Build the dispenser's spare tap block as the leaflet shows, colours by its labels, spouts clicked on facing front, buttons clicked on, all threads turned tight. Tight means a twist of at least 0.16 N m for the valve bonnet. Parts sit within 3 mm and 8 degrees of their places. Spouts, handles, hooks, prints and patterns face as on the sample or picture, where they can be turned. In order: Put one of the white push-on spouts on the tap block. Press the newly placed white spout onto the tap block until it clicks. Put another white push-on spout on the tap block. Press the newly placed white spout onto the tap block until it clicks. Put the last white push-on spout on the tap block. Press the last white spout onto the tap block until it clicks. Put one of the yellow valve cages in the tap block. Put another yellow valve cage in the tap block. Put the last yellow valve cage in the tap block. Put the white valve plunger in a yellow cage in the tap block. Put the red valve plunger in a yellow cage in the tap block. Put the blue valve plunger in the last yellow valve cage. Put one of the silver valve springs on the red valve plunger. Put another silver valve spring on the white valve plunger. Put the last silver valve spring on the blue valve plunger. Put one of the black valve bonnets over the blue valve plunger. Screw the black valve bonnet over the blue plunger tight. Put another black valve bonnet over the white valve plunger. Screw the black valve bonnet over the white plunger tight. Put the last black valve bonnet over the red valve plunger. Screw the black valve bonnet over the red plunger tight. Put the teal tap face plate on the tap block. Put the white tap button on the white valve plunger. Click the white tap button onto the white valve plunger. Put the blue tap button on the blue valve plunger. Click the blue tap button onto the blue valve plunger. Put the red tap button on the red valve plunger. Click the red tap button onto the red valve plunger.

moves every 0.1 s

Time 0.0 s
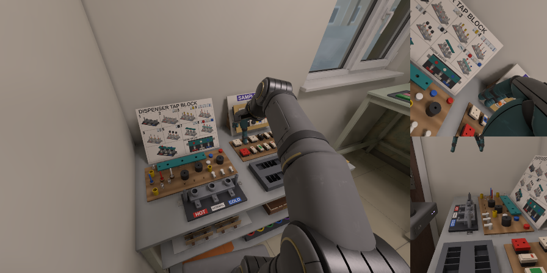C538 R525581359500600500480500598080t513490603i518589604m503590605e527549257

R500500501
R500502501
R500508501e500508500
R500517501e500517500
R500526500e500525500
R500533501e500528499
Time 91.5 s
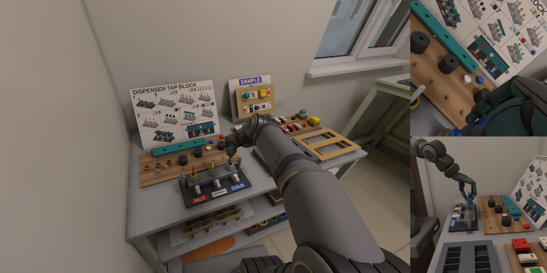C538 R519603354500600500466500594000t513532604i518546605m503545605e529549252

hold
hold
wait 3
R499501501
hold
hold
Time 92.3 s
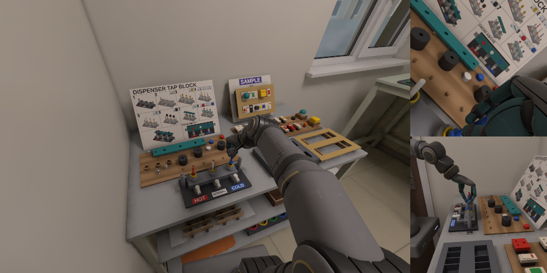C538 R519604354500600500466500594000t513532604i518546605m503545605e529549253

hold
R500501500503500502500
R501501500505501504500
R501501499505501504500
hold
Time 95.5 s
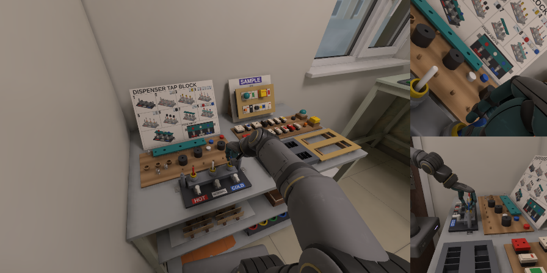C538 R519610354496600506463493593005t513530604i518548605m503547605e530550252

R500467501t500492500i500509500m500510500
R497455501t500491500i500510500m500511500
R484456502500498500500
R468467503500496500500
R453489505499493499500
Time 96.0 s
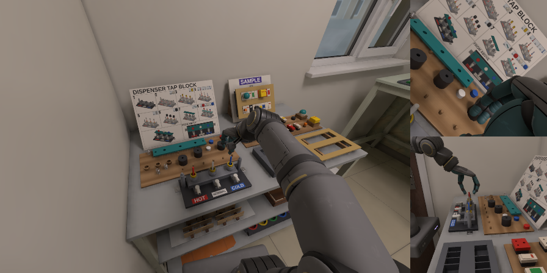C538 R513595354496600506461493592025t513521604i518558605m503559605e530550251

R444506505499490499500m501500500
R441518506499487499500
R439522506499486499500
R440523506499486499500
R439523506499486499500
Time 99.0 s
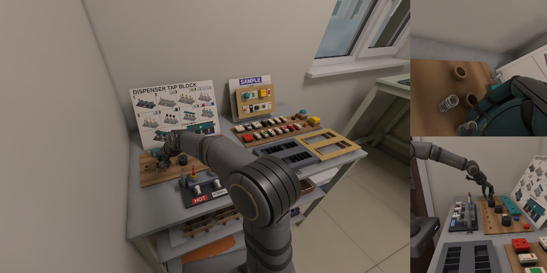C538 R452624359500600500423500564010t513527604i518550605m504549606e517553284

Rt500501500i500499500
Rm500498500
Rm500499500
Rt500502499i500498499m500498499
hold
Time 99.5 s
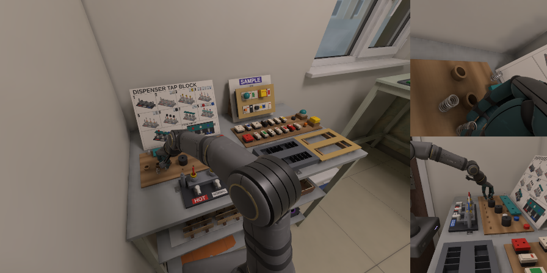C538 R452624359500600500423500564009t513527604i518549605m504548605e517553284

R502495500t500502500
R503486499i500499500
R512476494500504500500
R524468486500510500500
R536464479500517500500
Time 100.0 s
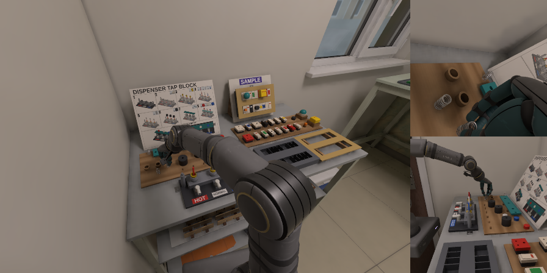C538 R456616356500600500428500569009t513527605i518549605m504548605e519551279

R543462475500521500500
R545463474500524500500
R546463474500525500500
R545464474500525500500
R543466475499523500500
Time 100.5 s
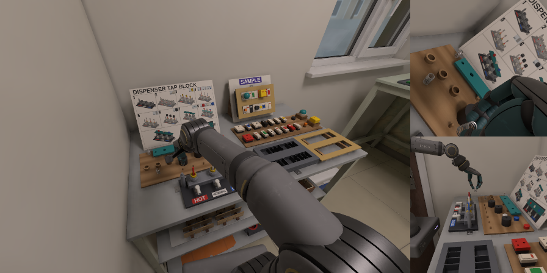C538 R475601346499600501454499589009t513527605i518549605m504548605e528549258

R536477480499518500500
R525493486
R515504493
R507506497
hold
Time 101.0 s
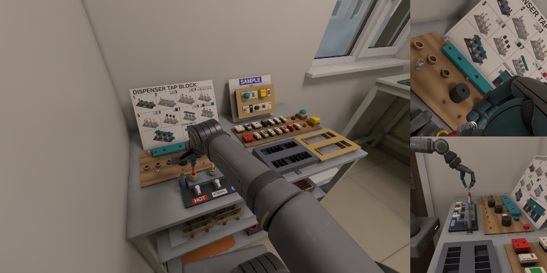C538 R483598341499600500466500594009t513527605i518549605m504548605e531551247

R501501500500500499500
hold
hold
R500504501
R500509501
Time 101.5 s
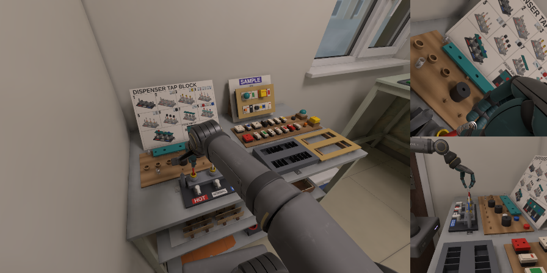C538 R483599340500600500466500594009t513527605i518549605m504548605e531551247

R500513501
R501516501
R501522501
R501527501
R500528501
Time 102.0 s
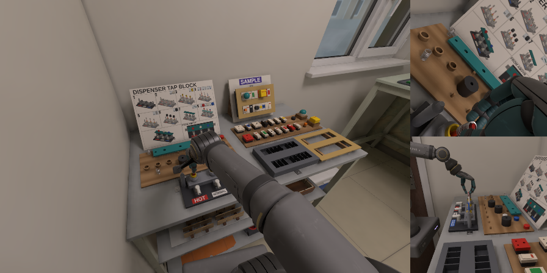C538 R483608341500600500466500594009t513527605i518549605m504548605e531551248

R500525501
R500516501
hold
hold
hold
R501500500500499500500
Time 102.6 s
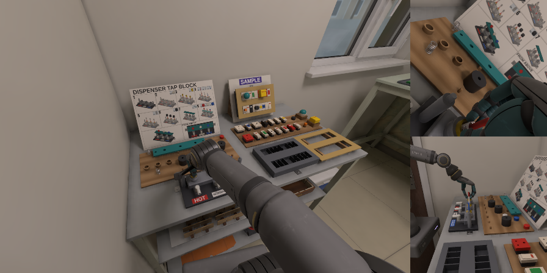C538 R483613341500600500466500594009t513527605i518549605m504548605e530550249

R501500500500497500500t500501500i500499500m500499500
R501499501t500499500i500501500m500501500
R500497501t500498500i500502500m500502500
R500491501t500498500i500503500m500502500
R499483501t500497500i500503500m500503500
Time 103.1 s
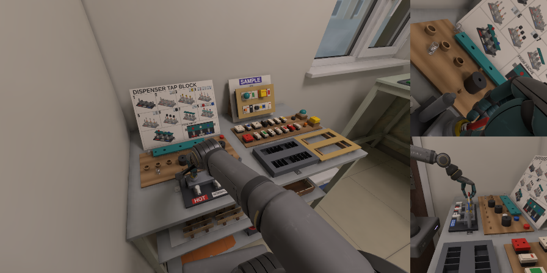C538 R483612341500600500463500593012t513525605i518550605m504550605e531550249

R494471503t500493500i500508500m500509500
R486464506t500495500
R471476510
R459496514
R449514517499501500500
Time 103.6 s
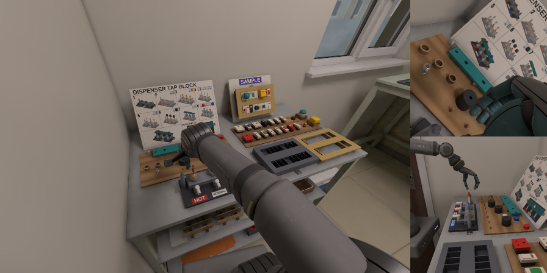C538 R475602343501600500463500593026t513520605i518558605m504558605e528549253

R446523519
R445525519500502501500t500501500
R446525518
R451524517501502501500
R457522515
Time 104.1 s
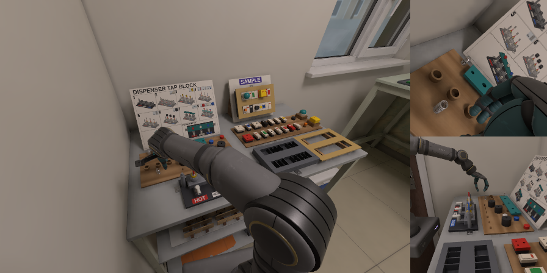C538 R453612350501600500466501594026t513520605i518558605m504559605e520550274

R470521511
R482519506
R493513503
hold
hold
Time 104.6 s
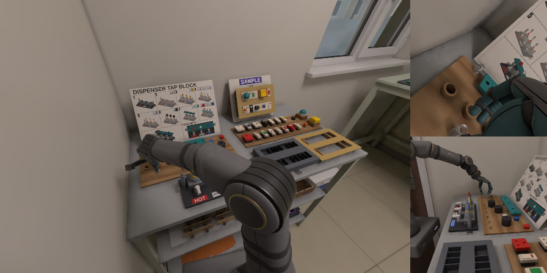C538 R445619353500600500466500594025t513520605i518558605m504559605e515552282

hold
R501499500
hold
R501502500t500506500i500495500m500495500
R501507500
R501511501t500506500i500495500m500495500
R501514501t500505500i500495500m500495500
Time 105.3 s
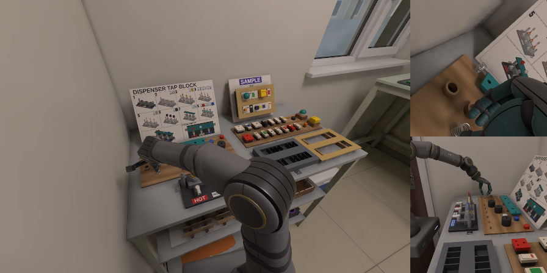C538 R445621353500600500466500594015t513526605i518554605m504554605e515552282

R501512501t500503499i500498499m500499499
Rt500503499i500498499m500499499
Ri500499500
Rm500499500
hold
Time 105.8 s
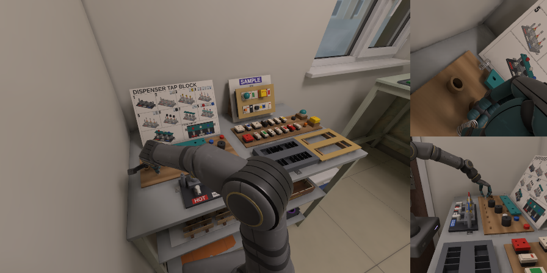C538 R445624353500600500466500594009t513529604i518551605m504552605e515553283

hold
R503493500
R508487500
R523479498
R538476497
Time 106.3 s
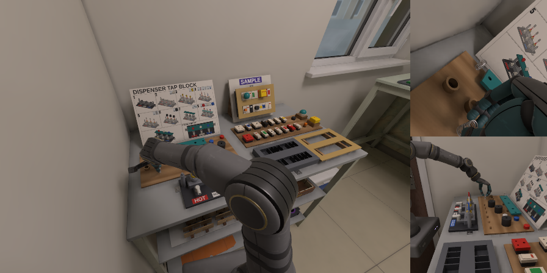C538 R447621353500600500466500594009t513529604i518551605m504551605e516552281

R551473495
R556473495i500499499
R558472494499500500500
R558472495
R558472495i500499500
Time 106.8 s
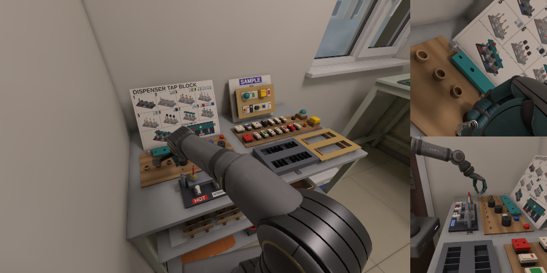C538 R469610351500600500466500594009t513529604i518551605m504551605e524549263

R558472495
R558473495
R557473495
R553477495
R546482496
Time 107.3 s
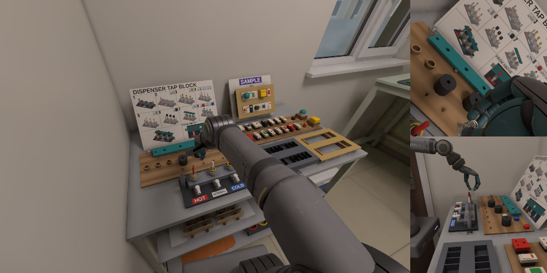C538 R493598348499600500466500594009t513529604i518550605m504551605e529550250

R532495497
R519506499
R508510500
hold
hold
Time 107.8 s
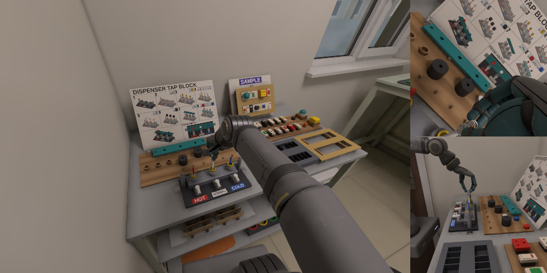C538 R501599347500600500466500594009t513529604i518550605m504551605e530551248

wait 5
R500500501
hold
hold
R501501500
R501502500
R501505499
R501508500
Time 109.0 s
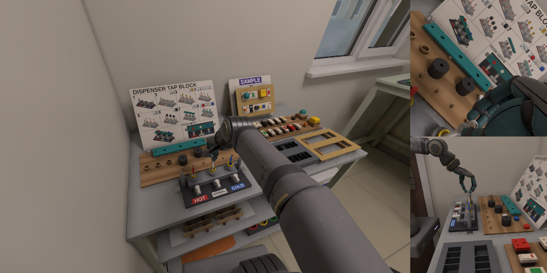C538 R501599347500600500466500594009t513529604i518550605m504551605e530551247

R501512500
R501515501
R500522501
R500526501
R500528501
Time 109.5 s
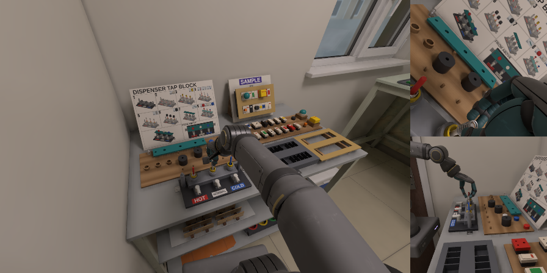C538 R501607347500600500466500594009t513529604i518550605m504551605e530550248

R501525500
R500517500
hold
R500502501
hold
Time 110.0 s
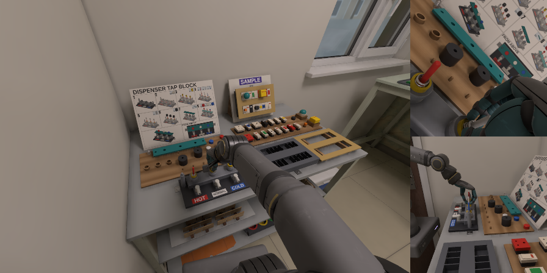C538 R501613347500600500466500594009t513529604i518550605m504551605e530550249

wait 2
R501500501500498500500
R500500501500497500500t500501500
R500499501500497500500t500499500i500501500m500501500
R500496500500498500500t500498500i500502500m500502500
R501490500t500498500i500503500m500503500
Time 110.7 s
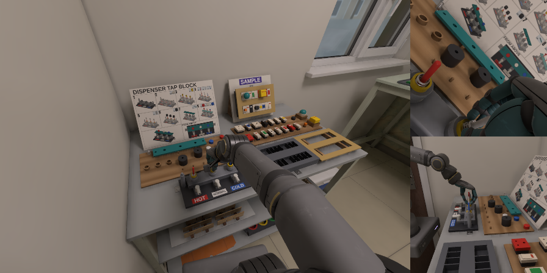C538 R501613347500600500463500593011t513528604i518551605m504552605e531550249

R501481500t500495500i500504500m500504500
R500466501t500493500i500506500m500505500
R497453503
R484455509
R468467516500499500500
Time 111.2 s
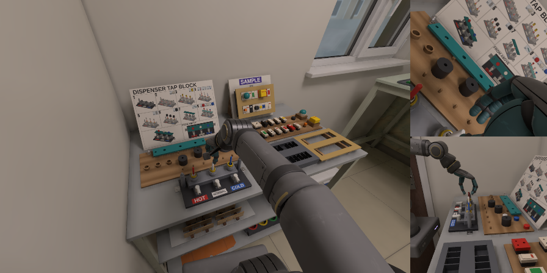C538 R500599348500600500463500593024t513521604i518558605m504558605e531550248

R453489523500498500500t500499500
R446505527500497500500
R443515528500497501500
R442518528500497501500
R442518528501497501500
